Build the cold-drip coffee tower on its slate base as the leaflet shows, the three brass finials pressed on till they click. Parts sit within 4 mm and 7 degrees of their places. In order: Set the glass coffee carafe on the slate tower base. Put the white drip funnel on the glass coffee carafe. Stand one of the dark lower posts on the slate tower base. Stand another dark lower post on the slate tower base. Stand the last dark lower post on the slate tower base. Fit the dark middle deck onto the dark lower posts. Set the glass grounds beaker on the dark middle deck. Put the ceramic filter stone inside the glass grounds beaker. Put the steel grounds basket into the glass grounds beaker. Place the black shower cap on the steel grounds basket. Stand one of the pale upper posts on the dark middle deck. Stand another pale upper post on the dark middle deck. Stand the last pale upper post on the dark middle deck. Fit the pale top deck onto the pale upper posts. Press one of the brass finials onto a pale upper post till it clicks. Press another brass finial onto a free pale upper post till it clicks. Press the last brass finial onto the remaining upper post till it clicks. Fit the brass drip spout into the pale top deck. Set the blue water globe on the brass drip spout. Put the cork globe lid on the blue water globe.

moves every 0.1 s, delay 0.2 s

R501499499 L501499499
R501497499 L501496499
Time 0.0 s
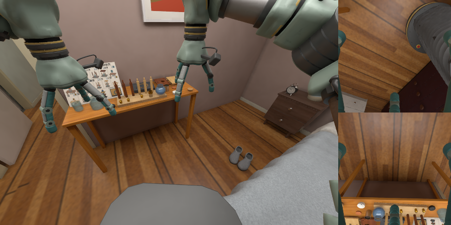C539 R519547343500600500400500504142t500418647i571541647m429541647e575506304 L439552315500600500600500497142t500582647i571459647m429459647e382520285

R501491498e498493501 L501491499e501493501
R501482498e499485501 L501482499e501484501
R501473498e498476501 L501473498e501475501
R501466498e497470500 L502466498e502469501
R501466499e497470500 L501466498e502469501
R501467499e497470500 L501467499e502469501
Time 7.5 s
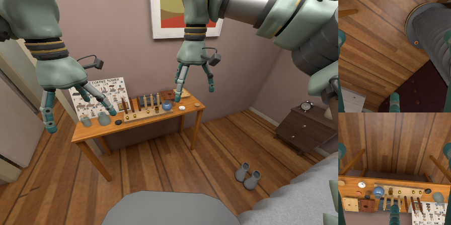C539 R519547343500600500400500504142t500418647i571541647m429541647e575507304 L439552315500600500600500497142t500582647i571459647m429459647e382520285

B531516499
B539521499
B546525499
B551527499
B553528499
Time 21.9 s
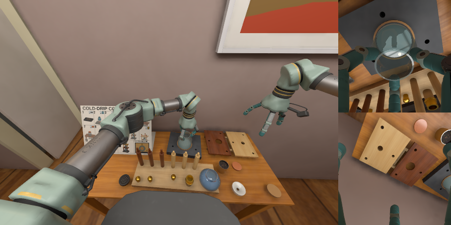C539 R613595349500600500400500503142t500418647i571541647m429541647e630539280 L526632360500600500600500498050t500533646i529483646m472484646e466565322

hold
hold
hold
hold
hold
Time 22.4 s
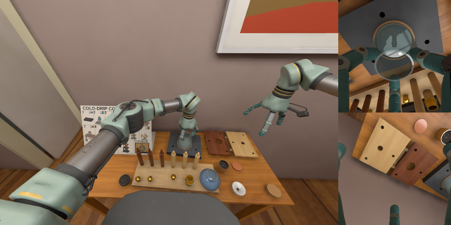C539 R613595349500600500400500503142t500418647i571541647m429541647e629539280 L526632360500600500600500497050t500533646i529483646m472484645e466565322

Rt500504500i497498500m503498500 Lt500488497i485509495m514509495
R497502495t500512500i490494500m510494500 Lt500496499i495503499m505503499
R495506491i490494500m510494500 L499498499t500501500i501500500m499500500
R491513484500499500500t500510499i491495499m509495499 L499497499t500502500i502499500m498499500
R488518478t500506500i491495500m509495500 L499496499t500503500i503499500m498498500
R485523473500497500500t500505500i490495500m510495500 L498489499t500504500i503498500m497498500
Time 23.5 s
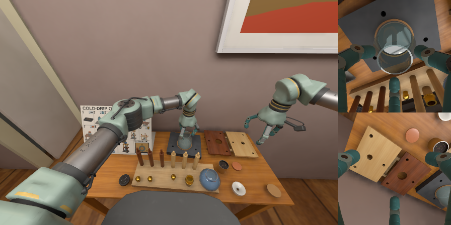C539 R607606338500600500400500499099t500438647i548528647m452528647e635545273 L525627360500600500600500497066t500541646i535479646m465479646e465561323

R481530466500494500500t500509500i496498500m504498500 L436469488
R482529465500495500500t500509500 L433472488500500500500m499500501
R482529465500495500500t500500499 L432474488
R483530465500494500500t500509499i485491497m515491497 L431475489
R483530465500494500500t500503500i500499500m501500500 L430477491
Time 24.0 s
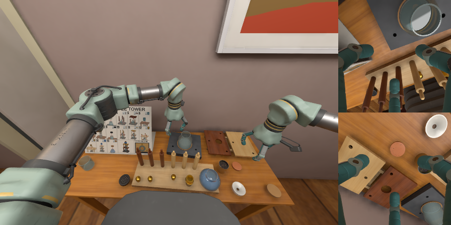C539 R600618325500600500400500491076t500452647i539523647m461523647e639551266 L505613357500600500600500497069t500542646i537479646m463479646e441552324

R483530465500494500500t500512499i490494498m510494498 L430479493
R482530466500494500500t500499501i507504501m493504501 L429481495
R482531467500495501500 L429481497
R482531470500495501500 L428482498
R484531473500496500500t500498500i503502500 L429482500
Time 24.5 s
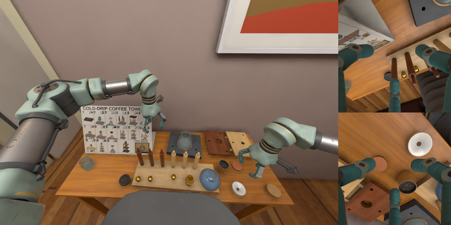C539 R594631311501600500401501483058t500461646i531518646m469518646e642557262 L477604354500600501600500497070t500542646i537478646m463479647e415545318

R486529478500496500500 L431484500
R487527483 L434485500
R490522489 L442487499
R492518493 L452488499
R495513495 L465491499
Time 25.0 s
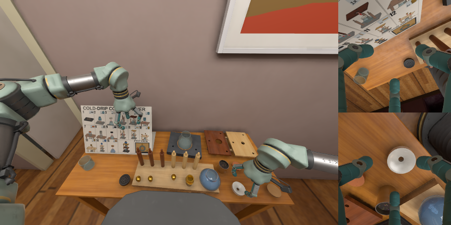C539 R588645300500600500403500477072t500456647i538522647m462522647e642564262 L446597354500600500600500497070t500542646i537478646m463479647e392540304

R497509497 L477493499
L487496499
hold
hold
hold
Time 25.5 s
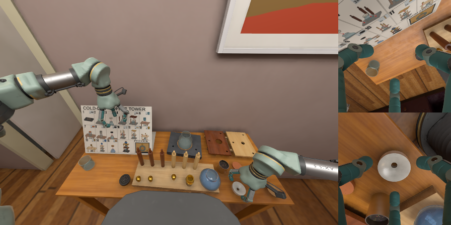C539 R586650299500600500403500477072t500456647i538522647m462522647e641566263 L434595353500600500600500497070t500542646i537478646m463479647e388539300

R499508500500499500500
R498516501
R498521501
R499518501t500505500i496498500m504498500
R500511499t500512500i490494500m510494500
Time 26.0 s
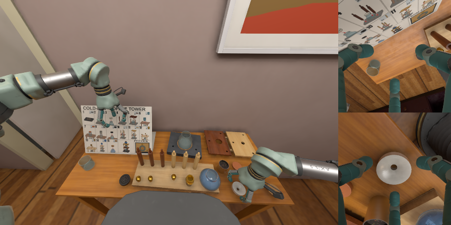C539 R586653299500600500403500476072t500456647i538522647m462522647e641567264 L434594353500600500600500497070t500542646i537478646m463479647e388538300

R500505499t500509500i493496500m507496500
Rt500504499i494497499m506497499
Rt500504500i498499500m503498500
Rt500504499i496498499m504498499
Rt500508498i491495498m508495498
Rt500511496i486491495m513492495 L500499499
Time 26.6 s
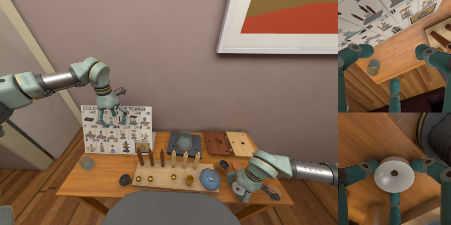C539 R585657300500600500403500476053t500466647i530518646m471517647e640569265 L434594353500600500600500497070t500542646i537478646m463479647e388538300

Ri486491495m514492495
Rm513492495
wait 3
R499498498
hold
hold
R500498499
hold
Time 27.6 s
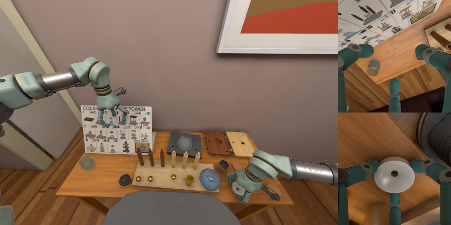C539 R585657299500600500403500476050t500467646i529517646m472517646e640569265 L434595353500600500600500497070t500542646i537478646m463479647e388538300

hold
R499493499
R498485499
R493471503
R485458508
R477451517
R470451528
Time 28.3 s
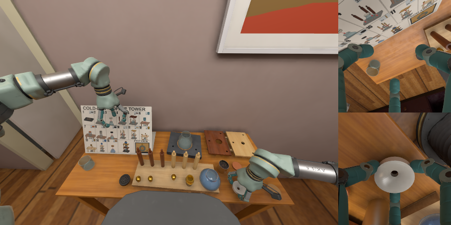C539 R584652300500600500403500476050t500467646i529517646m472517646e640567265 L434595353500600500600500497070t500542646i537478646m463479647e388538300

R467456538
R465462546
R463467549
R462472550
R460475550
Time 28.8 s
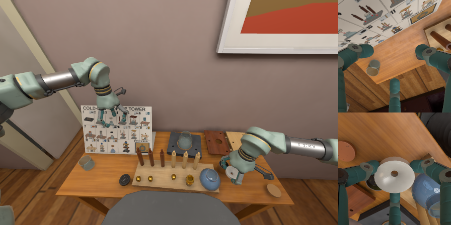C539 R573634313500600500403500476050t500467646i529517646m472517646e631561282 L434595353500600500600500497070t500542646i537478646m463479647e388538300

R459477550
R457479550
R455480550
R453482548
R451484546
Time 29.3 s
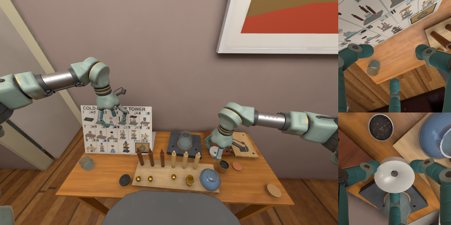C539 R558626332500600500403500476050t500467646i529517646m472517646e618557297 L434595353500600500600500497070t500542646i537478646m463479647e388538300

R451487544
R451493541
R456499535
R462505529
R472507521
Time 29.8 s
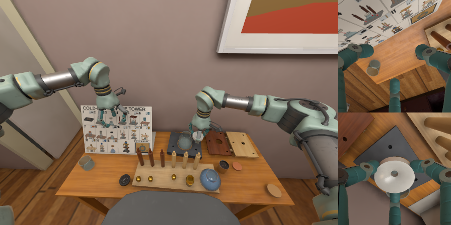C539 R538620351500600499403500476050t500467646i529517646m472517646e597554312 L434595353500600500600500497070t500542646i537478646m463479647e388538299

R482507514
R490505507
hold
hold
hold
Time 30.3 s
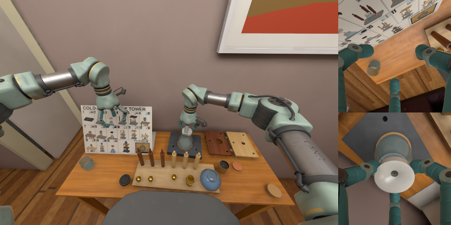C539 R527623360500600499403500476050t500467646i529517646m472517646e583556317 L434595353500600500600500497070t500542646i537478646m463479647e388538299

R501499499
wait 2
R502500499
R504502500
R504504500
R503506499
R501506498
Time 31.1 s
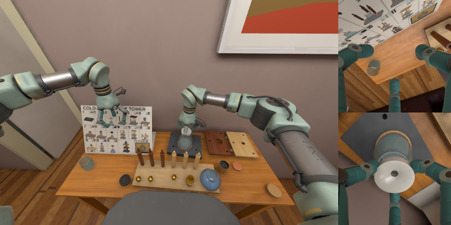C539 R526624360500600500403500476050t500467646i529517646m472517646e582557317 L434595353500600500600500497070t500542646i537478646m463479647e388538299

R501506498
R501506499
R501506499
R501506499
R501506498
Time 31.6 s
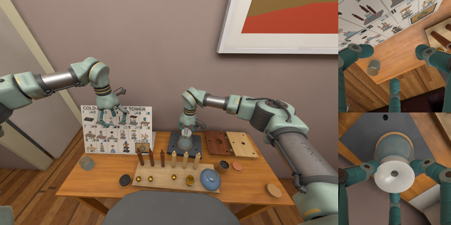C539 R527627360500600500403500476050t500467646i529517646m472517646e582559317 L434595353500600500600500497070t500542646i537478646m463479647e388538299

R501504498
hold
R501498499
hold
hold
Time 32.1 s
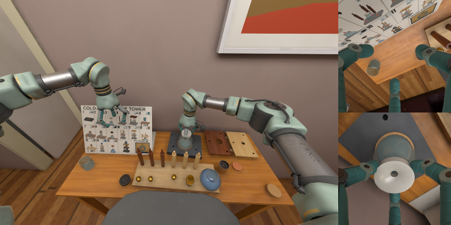C539 R527628361500600500403500476049t500467646i528517646m472516646e582560317 L434595353500600500600500497070t500542646i537478646m463479647e388538300

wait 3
Rt500506498i493496498m507496498
Rt500501500i499500500m501500500
R501498498t500499500i501501500m499501500
R501497498t500497500i502501500m498501500
R501493498t500496500i503501500m497501500
R500485499t500493500i506503500m494503500
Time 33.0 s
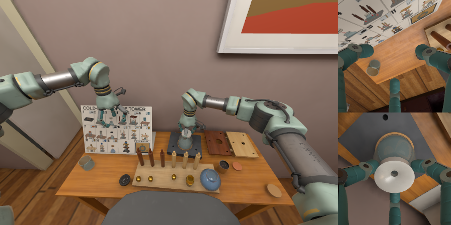C539 R527628360500600500403500476054t500465646i530518646m470518646e582560317 L434595353500600500600500497070t500542646i537478646m463479647e388538299

R498477496500498500500t500494500i506503500m494503500
R493471492500494500500m495503500
R488470486501488500500t500509500i493495500m508495500
R483474481501482500500t500511500i490494500
R481478478502478500500t500511500i490494500m510494500
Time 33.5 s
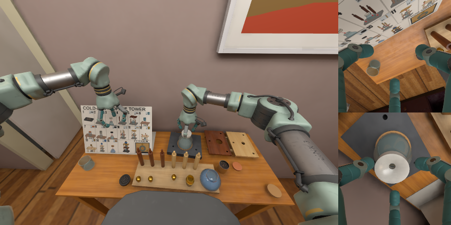C539 R526621359500600500404500473067t500458646i536521646m464521646e582556317 L434595353500600500600500497070t500542646i537478646m463479647e388538299

R480483477502476500500t500501500i498499500m502499500
R479486477502475500500t500505499i494497498m506496498
R479488477502475499500t500501500i499500500m501500500
R479488477502474499500t500504499i495497499m505497499
R479488476502475499500t500500501i500500501m500500501
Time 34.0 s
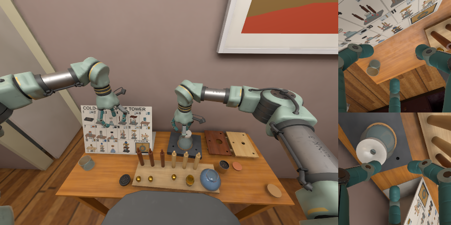C539 R517614351500600503417501445041t500471646i525514645m476514645e581549317 L434595353500600500600500497070t500542646i537478646m463479647e388538299

R478489476502475499500t500501500i498499500m502499500
R478489476502475499500t500506499i494496498m507496498
R478490477502475499500t500501500i500500501m500500501
R479491477501475498500t500504499i496497499m504497499
R479492477501475498500t500498501i503502501m496502501
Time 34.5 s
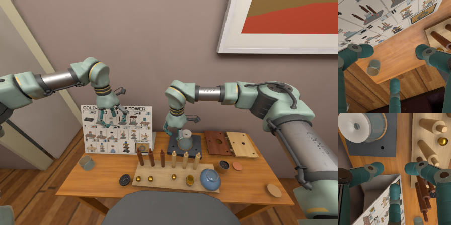C539 R508609341500600506444505417031t500475645i520512645m481511645e575544318 L434595353500600500600500497070t500542646i537478646m463479647e388538299

R480493477502475498500i502501501m497502501
R480495477502475498500i503502501
R481497477502476498500
R482500478501478498500
R483505479501481499500
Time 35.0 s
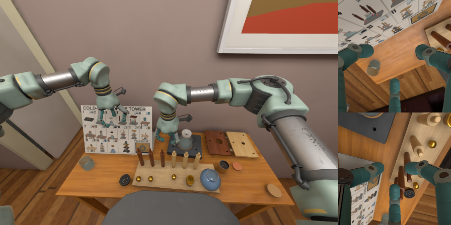C539 R499607333501600509477509403037t500473646i523513646m477513647e568540319 L434595353500600500600500497070t500542646i537478646m463479647e388538300

R486508482501485499500
R490510486501490500500
R494508490
R497505494500498500500
hold
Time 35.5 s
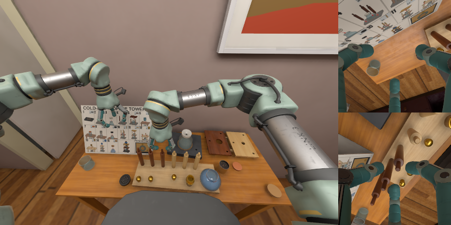C539 R493610326500599510497510401037t500473646i523513646m477513647e563541319 L435595353500600500600500497070t500542646i537478646m463479647e388538300

hold
hold
R502506499
R502515498
R502526498
R501532498
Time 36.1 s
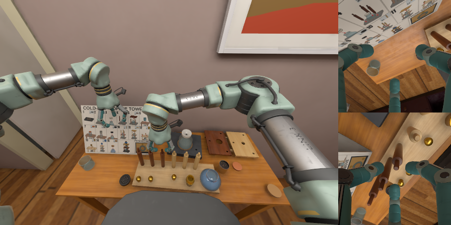C539 R493612326501600510497510401037t500473646i523513646m477513647e562542320 L435595353500600500600500497070t500542646i537478646m463479647e388538300

R501534498
R501532499
R501525499501500500500
R501518499t500504500i497498500m504498500
R501509499t500512500i490494500m510494500
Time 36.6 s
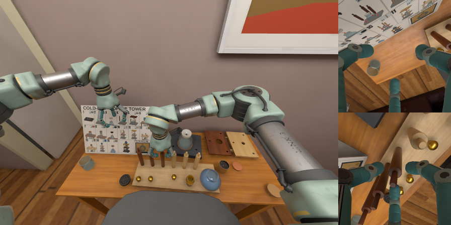C539 R493623325501600510497510401037t500473646i523513646m477513647e561550320 L435595353500600500600500497070t500542646i537478646m463479647e388538300

R501505498m510494500
Rt500503499i496498499m504497498
Rt500509495i487493493m513492493
R501499499t500517491i479488487m521488487
Rt500520489i475486483m525486483
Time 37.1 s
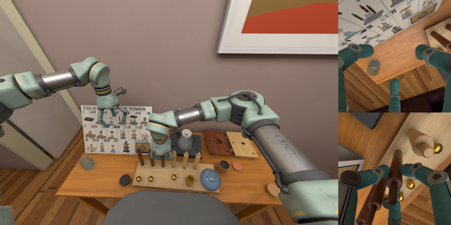C539 R493628325501599510497510401019t500483647i516509647m485509647e561553321 L435595353500600500600500497070t500542646i537478646m463479647e388538300

Rt500519490i476486484m524487484
hold
hold
hold
hold
R502499499
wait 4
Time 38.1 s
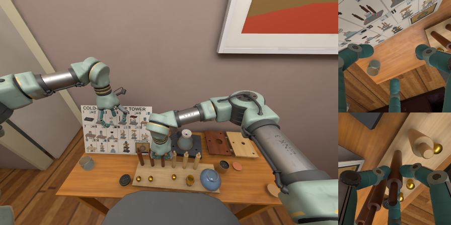C539 R493629325501599510497510401015t500485645i515508645m486507645e561553321 L435595353500600500600500497070t500542646i537478646m463479647e388538300

R501494499
R501486499
R502473500
R503460502
R507454509
R513455520
R525466529
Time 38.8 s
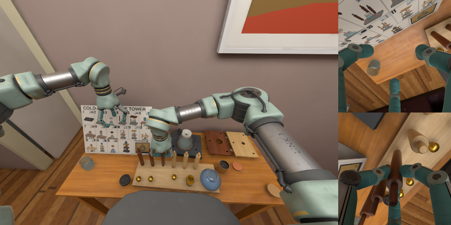C539 R494622326501599510497511401015t500485645i515508645m486507645e562549320 L435595353500600500600500497070t500542646i537478646m463479647e388538299

R539478532
R554490527
R565498518
R571504510
R573507506
